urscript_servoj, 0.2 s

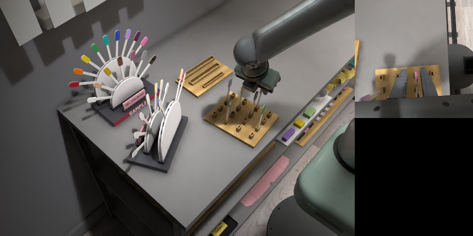R joints -54 6 -25 131 -27 59 131, 354 71 108, 4 -47 -88, -100 -8 0, 22. Torso joints 416. Camera 21 716 793, 48 -44 -76, -71 -70 -4
servoj([-0.9401, 0.1117, -0.4407, 2.2791, -0.4686, 1.0225, 2.2836])
rq_move(204)
set_torso([0.416])

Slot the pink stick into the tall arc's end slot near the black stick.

servoj([-0.9399, 0.1138, -0.4404, 2.2798, -0.4685, 1.0195, 2.2846])
rq_move(255)
